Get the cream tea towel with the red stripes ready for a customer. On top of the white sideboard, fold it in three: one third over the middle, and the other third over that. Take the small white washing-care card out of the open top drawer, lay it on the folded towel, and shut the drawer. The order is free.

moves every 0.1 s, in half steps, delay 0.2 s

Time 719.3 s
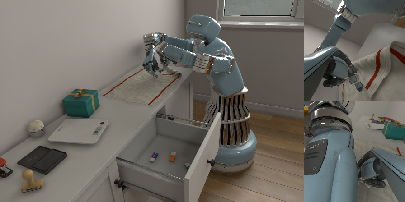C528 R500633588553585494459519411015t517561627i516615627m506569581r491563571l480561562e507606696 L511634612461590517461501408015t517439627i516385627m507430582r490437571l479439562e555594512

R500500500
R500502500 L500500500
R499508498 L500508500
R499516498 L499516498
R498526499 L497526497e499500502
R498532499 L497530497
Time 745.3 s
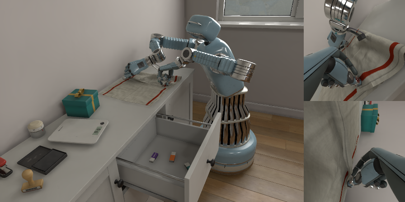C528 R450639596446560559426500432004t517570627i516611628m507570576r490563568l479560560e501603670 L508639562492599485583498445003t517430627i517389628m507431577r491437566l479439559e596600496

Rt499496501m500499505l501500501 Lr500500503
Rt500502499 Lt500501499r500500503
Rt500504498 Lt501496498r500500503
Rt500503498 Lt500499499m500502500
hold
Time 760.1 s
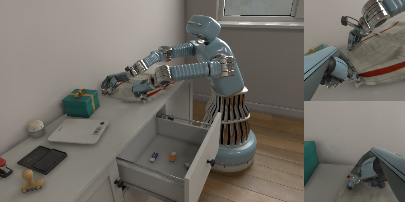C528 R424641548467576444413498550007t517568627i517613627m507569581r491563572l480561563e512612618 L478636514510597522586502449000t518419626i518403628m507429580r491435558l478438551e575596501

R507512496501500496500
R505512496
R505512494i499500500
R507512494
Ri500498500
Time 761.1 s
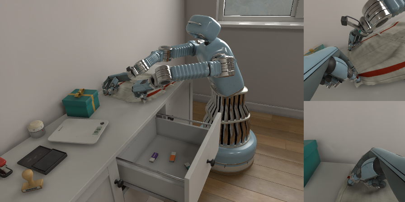C528 R426641547467577444413499550000t519577627i517608626m507569581r491562570l479561560e513612618 L478636514510597522586502450000t518419626i518403628m507429580r491435558l478438551e575596501

R500508500m500499496r499500496l500500497
Rr499500496l500500497 L500498500
R499508502t497509496i501490498m501499496r499500496l500500497 L499500502
Ri502490498m500499496r500500496l500500497
Rt496499500i500498502m500501502r500502509l501499508
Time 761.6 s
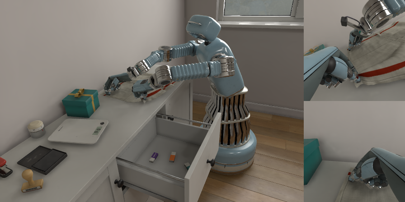C528 R427642546468577444413500550000t520586624i518597625m507568579r491561564l479561556e513612618 L478636514510597522586502449000t518419626i518403628m507429580r491435558l478438551e575596501

R499508502 L500500500
R500500500500500500500i500497502
R501502498i500497501
Ri500496501
hold
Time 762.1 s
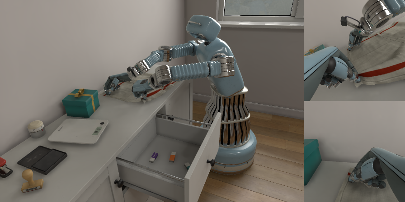C528 R427642546468576444413500550000t519584625i518596627m507567581r491563571l479560562e513612618 L478636514510597522586502449000t518419626i518403628m507429580r491435558l478438551e575596501

R500504500t497500500i500496499m500502499r500500499 L500500500
R500502500t497501500m500501499r500500498l501500499
R500498500t497492502i499506500r500500499
R501492498t497481503i498521501m500501500l501500500
R502488499t497475503i498527501r500500501
R501488502t498477501i499522499m501502500l500500501
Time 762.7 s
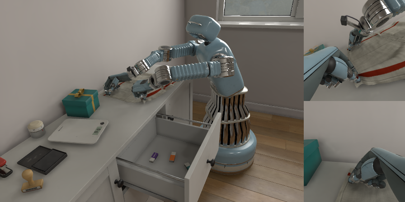C528 R427641546468577444413500550000t519581626i518599627m506566582r491563570l480560562e513612618 L478636514510597522586502450000t518419626i518403628m507429580r491435558l478438551e575596501

R499492502502500499500i500511499
R500496500502498499500t500492500
R502498499502498499500t500498499
Rt500501498
hold
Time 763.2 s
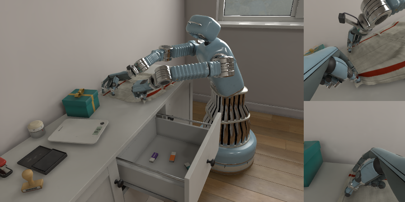C528 R427639545469577445413499549029t516552629i516625627m507569582r491563571l479560563e514611617 L478636514510597522586502450000t518419626i518403628m507429580r491435558l478438551e575596501

R500498500502500499500
R500498500502498499500
L502498499
R501500502502500499500
R500500500502500499500
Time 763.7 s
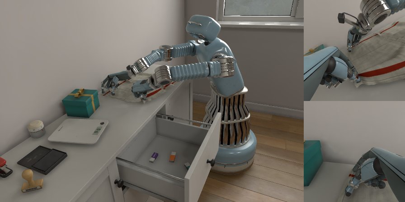C528 R427639545469578446412499548028t517552628i516625627m507569582r491563571l479560563e514610616 L478636514510597522586502450000t518419626i518403628m507429580r491435558l478438551e575596501

R502498499502498499500
L501500502
R501500502
R502506499502500501500
R502514499
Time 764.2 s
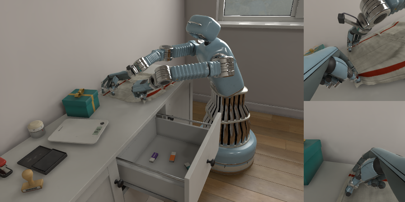C528 R427639545470579447412499547028t517553628i516625627m507569582r491563571l479560563e514610616 L478636514510597522586502450000t518419626i518403628m507429580r491435558l478438551e575596501

R501516502500500500500
R501516502
R501518502t499500500
hold
Rt498500500
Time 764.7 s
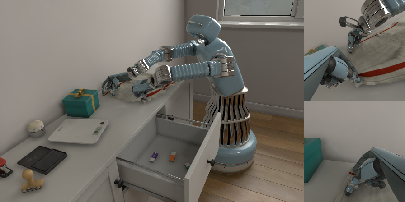C528 R427641545470579447412498547028t518553628i517625627m507569582r491563571l479560563e514612616 L478636514510597522586503450000t518419626i518403628m507429580r491435558l478438551e575596501

Rt497500500
hold
Rt498505499i499495500
hold
R502518499 L496500501
R503516497t498505500i499494501
R505516496t498505500 L497500503
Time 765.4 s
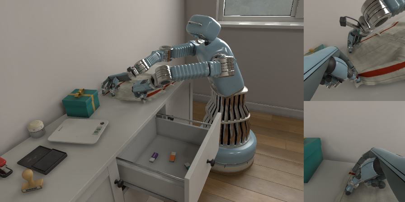C528 R427641545470579447412498547024t518556628i517624627m507569582r491563571l479560563e514612617 L478636514510597522586502450000t518419626i518403628m507429580r491435558l478438551e575596501

L496500501
R505516496t498504499 L494500502
R505518496i500495500 L496500501
R505516496t498504499 L496500501
R507516496t499505499i500500501 L496500501
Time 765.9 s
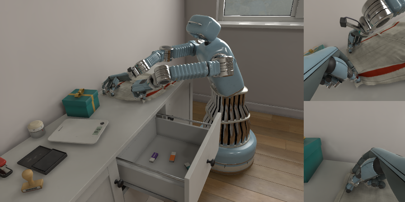C528 R427641545469579447412497547020t518560628i516623627m507569582r491563571l479560563e514612616 L477636514510597522586502449000t518419626i518403628m507429580r491435558l478438551e574596501

Rt498505499 L496500501
R505516496t498505500i499500501 L497500503
R505516496t498505502
R505516496t498505501i499499500 L496500501
R503518495t498507499i499500500 L494502502
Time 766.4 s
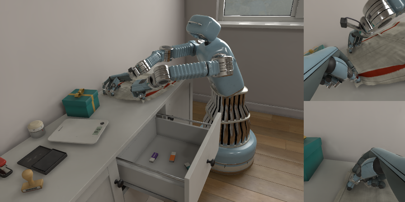C528 R428642545469579447412497548014t518566627i517624627m507569582r491563571l479560563e514612616 L476636515510597522586502450000t518419626i518403628m507429580r491435558l478438551e574596501

R499520496t498505498i500501500
R501518496 L496502501
R501518498 L496500501
R501516498 L496500501
R503516497
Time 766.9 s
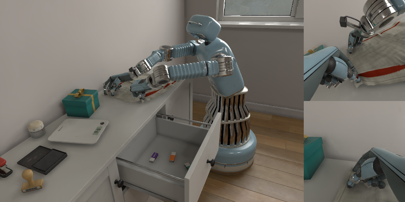C528 R430641544469579447412498547008t518571627i516624627m507569582r491563571l479560563e514611616 L476636515510597522586502450000t518419626i518403628m507429580r491435558l478438551e573596502

Rt498501501i500497501
R503516495t498503499i500491500m500499497r499500498l501500498
R503518495t498507498i501485500m500499496r500499496l501500496 L498502499
Rt498510496i501484498m500499496
Rt499511495i501486499m500499496r500500496l501500496 L498500501
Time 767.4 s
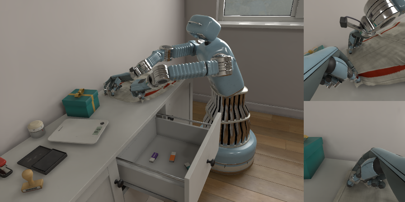C528 R431641544469579447412498547005t519574628i516621627m507569582r491563571l479560562e514611616 L476636516510597522586503449000t518419626i518403628m507429580r491435558l478438551e573596502

Rt499511495i501490499m500499496r500500496l501500497
Rt499510497i501493500m500499496r499500496l501500497
Rm500499496r499500496l500500497 L500500500
R503510497r499500496l500500497
R502504499t498506498i500491500m501499496r500500496l500500497
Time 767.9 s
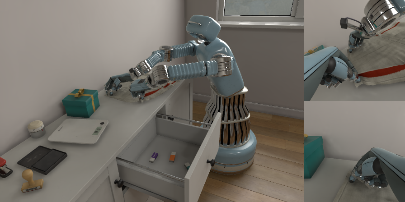C528 R430642544469579447412498548000t519586623i518604625m507570578r491562565l480561556e514612616 L475636516510597522586502449000t518419626i518403628m507429580r491435558l478438551e572596502

R502496499m502499496r500501497l500501497
R502488499
R502480499t499508496i501490498m501499496r499502498l500501498
R500474500t498508496i500491499l500501498
R500476500t498506498i500494500
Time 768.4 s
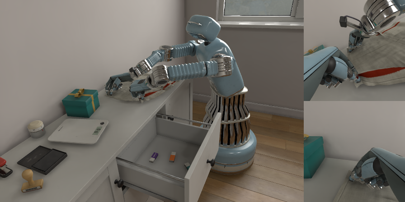C528 R430641544470579447412498547000t519587624i518603626m507567577r491562560l478561552e514611616 L475636515510597522586502450000t518419626i518403628m507429580r491435558l478438551e573596502

R502486501m501499496r500502499
Rl501500500
Ri501494499m501499496
R500500500
hold
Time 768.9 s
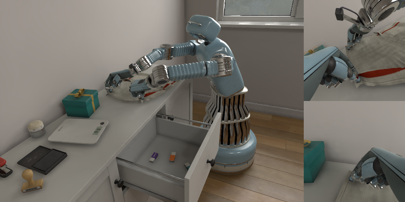C528 R431637543470580447412498547000t519587624i517603627m507567576r490564558l478563550e515608616 L475636515510597522586502450000t518419626i518403628m507429580r491435558l478438551e572596502

hold
hold
hold
R504496505 L504496505498502501500
R505492511498500501500 L508490512496502501500
R510484520496500499500 L515480521492506502500
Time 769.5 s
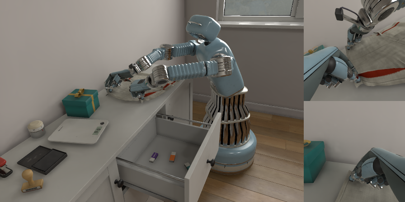C528 R431637543470580447412498547000t519587624i517603627m507567576r491565558l478563551e515608615 L475636515510597522586502449000t518419626i518403628m507429580r491435558l478438551e572596502

R515476529493500498500 L519472530488508502500
R522466539493500498500t498507497i501493499 L525464541486510502500
R526460546493500498500t498508496i501491498 L529456550486512502500
R530452552491498498500t499509496i502490498 L533448555484514503500
R531448555491500497500t499510495i502488497 L536446558485514505500
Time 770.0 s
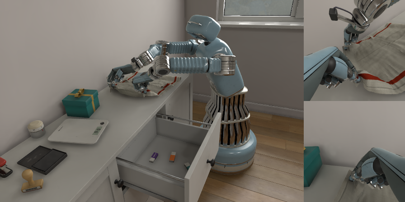C528 R435630550470577443412501548000t519587624i517603627m507567576r491565558l478563551e509605627 L480629523510599512582499443000t518419626i518403628m507429580r491435558l478438551e577594501

R535450561491500497500t499511495i502487497 L540450563485514505500
R538458564491500497500t499513494i503485496e484488578 L541456567483514505500
R541472569488500495500 L543470573483514505500
R543484573488500495500m501499496 L548484576483516505500
R545502574490502495500i502485496 L548502577483516505500
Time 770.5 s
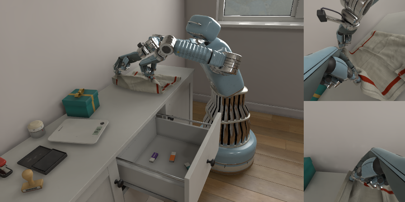C528 R443619564471572437412506547000t519587624i517602627m507567576r491565558l478563551e503598647 L489617537506600497576493435000t518419626i518403628m507429580r491435558l478438551e581592500

R545520574489502493500m500499496 L548516577485516506500
R542534571488502493500 L548532576485516506500
R541540569488500493500 L547540574485516506500
R541544567489500493500m501499496 L545542572485514506500
R538544566491502492500 L543542568487514506500
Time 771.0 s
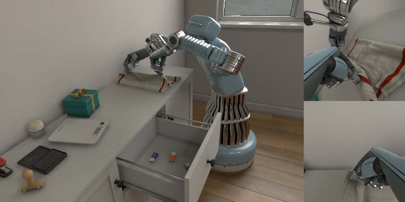C528 R456621585474565429413516547000t519587624i517603627m507568575r491565558l478563551e501601670 L502620559497598478565485426000t518419626i518403628m507429580r491435558l478438551e584592500

R537542562492502494500 L542540563487514506500
R534536559490502495500 L538536558489514505500
R531532553489502493500 L535528554489512505500
R528526546491500492500 L534524550489512505500
R524520539494500495500 L527518542491510505500
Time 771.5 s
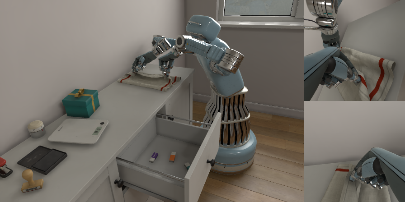C528 R465631600475559423414524546000t519587624i517603627m507568575r491565558l478563551e504609690 L512630574488594468557480421000t518419626i518403628m507429580r491435558l478438551e583590501

R520514532494502495500 L522514531495508504500e484492509
R513508521 L515508523497506503500e487498504
R508504512 L510506514498504501500
R506502505499500498500t499509496i502489498
R502500501t498506497i501494499
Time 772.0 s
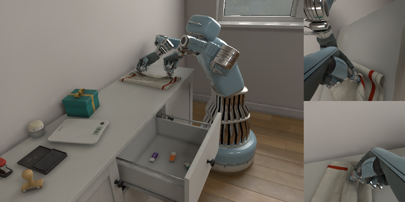C528 R471636610477556420416530545000t519587624i517603627m507568575r491565558l478563551e509611701 L518635585481590461552476418000t518419626i518403628m507429580r491435558l478438551e579586504

hold
hold
Ri501493499m501499496
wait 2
Rm501499496
R500496500496500501500 L500496500
R501492502492500502500 L501492498501502502500
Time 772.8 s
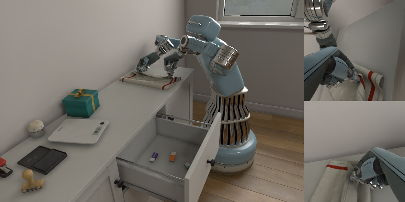C528 R471636610477555420416531545000t519588623i517603627m506565576r491565558l478563551e509611702 L519635585481590462551476418000t518419626i518403628m507429580r491435558l478438551e578586504

R501484502487500504500 L501484496
R501476502478502504500 L500476494501502502500
R501472502475502506500 L500470492501502502500
R499470502475502506500 L500470492501504504500
R499474502476502505500 L500472494
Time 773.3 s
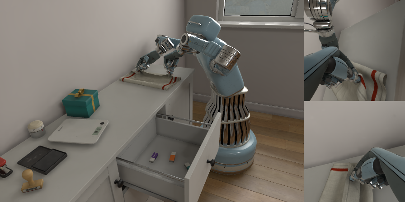C528 R471633610476546415416534542000t519587623i517603627m506565576r491565558l478563551e511612705 L518632584480590462550477417000t518419626i518403628m507429580r491435558l478438551e579587503

R501480502482502503500 L501480496502502501500
R501488502490500503500 L501488498
R500496500496500501500 L499496498500500500500
R500500500
hold
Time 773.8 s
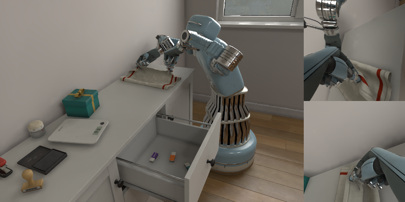C528 R471626610473529408415537537000t519587624i517603627m506565576r491565558l478563551e514614710 L518626582477591464549479415000t518419626i518403628m507429580r491435558l478438551e582588503

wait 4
R500500500
hold
hold
hold
Rt498504498i501495499
Rt498503499i500496500r499500501l501500501
R497500503501500502500i500497500r500500502l501499502
R492502507501498504500t498503499i500498500m501501497r500499503l501499503
R485504513504498507500m501501498r500499504l501499503
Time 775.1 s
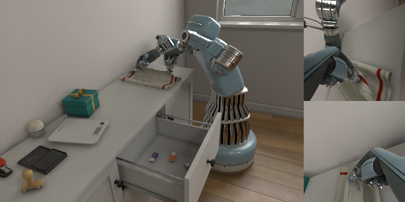C528 R471626610473529408415538537000t519587624i517603627m506565576r490565558l478563551e514614709 L518626582477591464549479415000t518419626i518403628m507429580r491435558l478438551e581587503

R478504517507498508500m501501498l501499503
R475504520507498510500r500500502
R473504521507498510500m501501498r500500502
R473504523505498511500
R473504523505498509500l501500501
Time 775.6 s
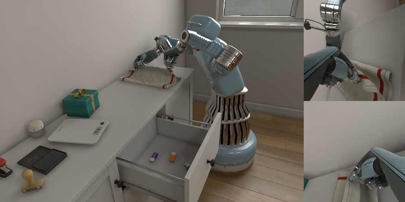C528 R466627614473531409412530536000t519586624i517603628m507567576r491563563l479561556e517615713 L518626583477591464549479415000t518419626i518403627m507429580r491435558l478438551e581587503

R479504519507498508500 Li502516495
R483502513506498507500t497501500r500500501l501500501e512492511
R490500507m500501499r500500501
Rr500500501l501500501
Rt497497501r499500501
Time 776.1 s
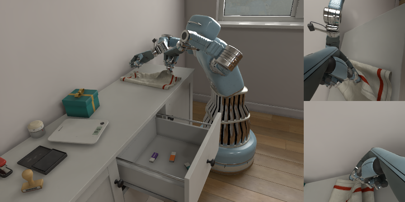C528 R460628618473534410409521536000t519589623i517603627m507568576r491563564l479561557e521615718 L518626582477591464549479415000t518419626i518404627m507429580r491435558l478438551e581587503

hold
Ri500499500r500500501
Rm501501499
Rt498497501m500501500
R500500500502500499500t498496501m500502500l501500501
R501498498506498498500t498490502i500503500m500502502r500500502l501500502 L502500499498504501500
R503498495514496498500t498484503i499509500m500502503r499500503 L502500501497508503500
R503496491522496498500t497475503i499512500m500503503l500500502 L502500501493510504500
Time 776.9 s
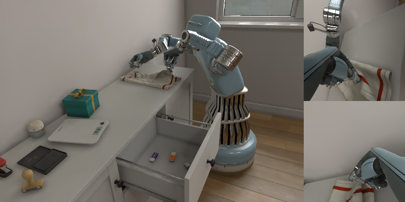C528 R459629619473535410409521536000t519587624i517603627m506567577r491563566l479561558e521614718 L518626582477590464548478415000t518419626i518404627m507429580r491435558l478438551e581587503

R503496489530496495500t497479502m500502503r500500503l501500502 L502500501489514505500
R502496487536494494500t499488501m500501503l501500502 L502502501489518505500
R504496484536492494500t500497500r500500502l501500502 L504502501489518505500
R504498484536492494500t500502500m501500500r500500502 L504502499490518507500
R504498484536492495500t500503498 L504500501490518507500
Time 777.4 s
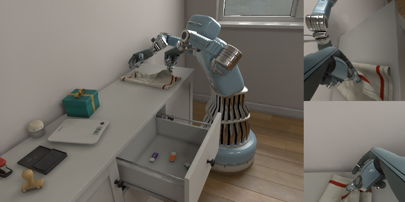C528 R460629616479558421408516536014t517561627i516615627m506569582r491563570l479560562e517610712 L518626583468586460538473412000t518419626i518404627m507429580r491435558l478438551e581587503

R506498484536494495500 L504500501489518505500
R506498484536494494500t499501499 L502502501487518506500
R505498482538492493500 L502502501487518506500
R505498482536492494500 L504502501489518505500
R503498482536494494500 L504500499490518507500
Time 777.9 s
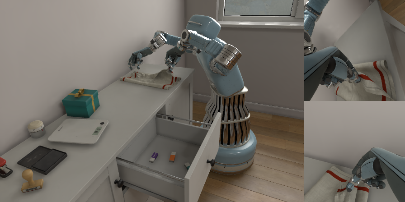C528 R462630613488582444406509534014t517562627i516615627m507570582r491563572l479560563e510604701 L518626583456579457525465410000t518419626i518404627m507429580r491435558l478438551e580586504

R503498482536494495500 L504502499490518507500
R505500482536492495500 L504502499489518505500
R505500482536492494500t499500500e492468446 L502502499489518505500
R505500482536494494500e500452444 L502500499488518508500
R505500482536494495500e506442444 L504500499488518508500
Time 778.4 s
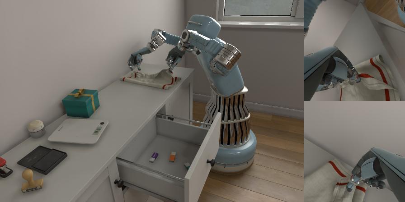C528 R463631609496597475404503529013t517563627i516615627m507570582r491563572l479560563e505597686 L519627582444572458511457411000t518419626i518404627m507429580r491435558l478438551e580586504

R505502482536492495500e512444442 L504502501489518505500
R505502482536492494500e513450440 L504502501489518505500
R505502482536492494500e515456437 L504502499489518505500
R503502482536492495500e515464437 L502502499489518505500
R505502482536492495500e516470435 L504502499490518507500
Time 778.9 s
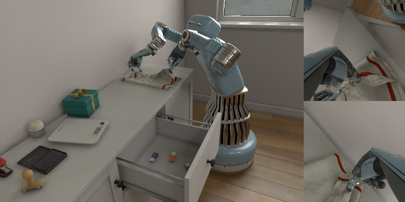C528 R465632606502600509403500523014t517562627i516615627m507570582r491563572l479560563e507583670 L519627582433563461499447415000t518419626i518404627m507429580r491435558l478438551e579585504

R505506482534494494500e518474434 L504502499490518507500
R505506482534494494500e515486437 L502502499489518505500
R506502486530494495500e511494447 L502500501489516505500
R503502491522496498500e509496462 L502500499493510504500
R502500493514496498500e509494474 L502500499497506503500
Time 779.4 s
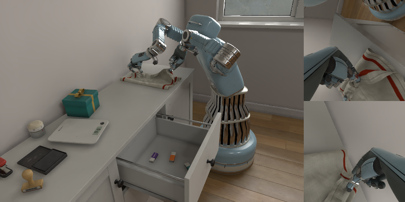C528 R466632603506591542401499517014t517562627i516615627m507570582r491563572l479560563e511576652 L519627582424556467489439422000t518419626i518404627m507429580r491435558l478438551e579585504

hold
hold
R501500502
L500498500498500501500
hold
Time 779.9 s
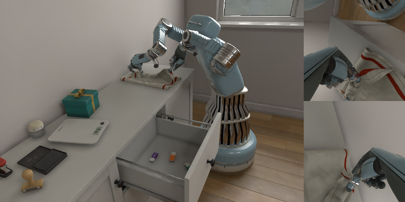C528 R466633602506586550401499515014t517562627i516615627m507570582r491563572l479560563e513575646 L519627582421553469487436424000t518419626i518404627m507429580r491435558l478438551e579585504

hold
R502504499
R502512501
R502522501
R501526502
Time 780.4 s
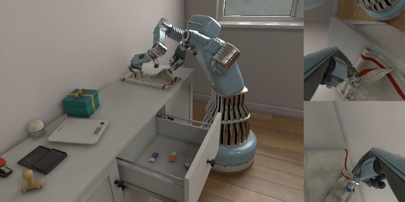C528 R466633602506587550401499515014t517562627i516615627m507570582r491563572l479560563e513575647 L519627582421553469487436425000t518419626i518404627m507429580r491435558l478438551e579585505

R502524501500502500500
R502520501
R502512501
R501504502
hold
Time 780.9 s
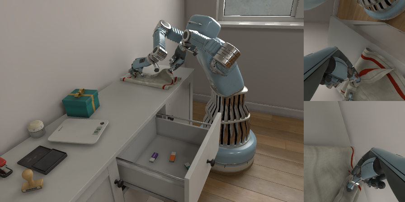C528 R467640602507587550401499515014t517562627i516615627m507570582r491563572l479560563e511578646 L519627582421553469487436425000t518419626i518404627m507429580r491435558l478438551e579585505

Rt499505499i500495500
hold
Rt499505499i500495500
Rt499505502i500495500
Rt499505500i500495500
Rt499506499i500495500
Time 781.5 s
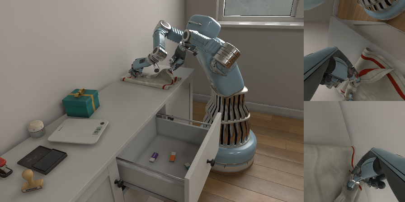C528 R467640602507587550401499515008t517566626i516611627m507570581r491563572l479560563e511578646 L519627582421553469487436425000t518419626i518404627m507429580r491435558l478438551e579585505

Ri501495500
Ri501495500
Ri501495500
Ri500495500
Ri500495500
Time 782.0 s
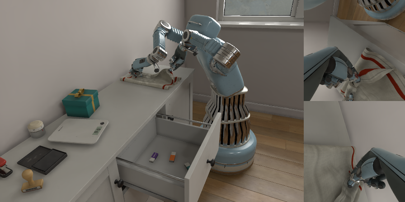C528 R467640602507587550401499515000t517572627i517605628m507569582r491563572l479560563e511578646 L519627582421553469487436425000t518419626i518404627m507429580r491435558l478438551e579585505

Rt499498502i500495500
Rt498496501i500495500
Ri501494500
hold
Ri500494499
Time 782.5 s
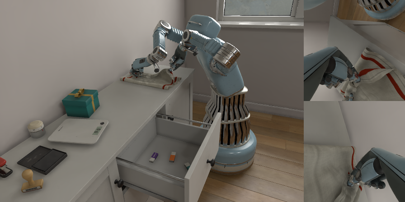C528 R467640602507587550401499515000t518573628i517600628m507568582r491563572l479560563e511578646 L519627582421553469487436425000t518419626i518404627m507429580r491435558l478438551e579585505

Ri500494499
Rt499499500
Ri501495500
Rt499501500
Rt499508497i501492498m500500498r500500498l501500498
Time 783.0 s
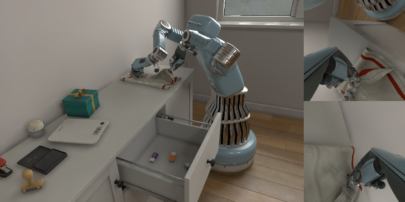C528 R467640602507587550401499515000t517570628i518594627m507568582r491563572l479560563e511578646 L519627582421553469487436425000t518419626i518404627m507429580r491435558l478438551e579585505

Rt500514495i502487496m500499496r500499496l501500496
Rt500515493i503484494
Rm501499496r500500496l501500496
Rt500513495i503486495m501499496r499500496l501500496
Rm500499496r499500496
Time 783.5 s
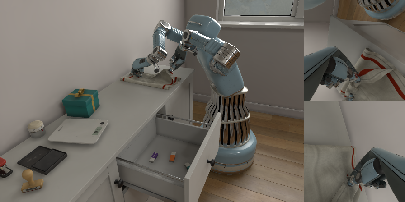C528 R467640602507587550401499515000t517574627i519590627m507568581r491563569l480560560e511578646 L519627582421553469487436425000t518419626i518404627m507429580r491435558l478438551e579585505

Rm500499496r499500496l500500497
Rm500499496r500500496l500500497
Rm500499496r500500496l500500497
Rm500499496l500501497
Rm500499496r499501498
